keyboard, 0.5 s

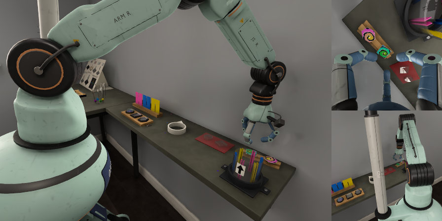R 329 332 555, 3 100 3, -94 2 33, 47, tips 0 -31 132, 28 16 132, -27 15 132. Base. Camera 410, 0 36 93, 100 -1 0

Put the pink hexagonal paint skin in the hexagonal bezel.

> d52 f41 s35
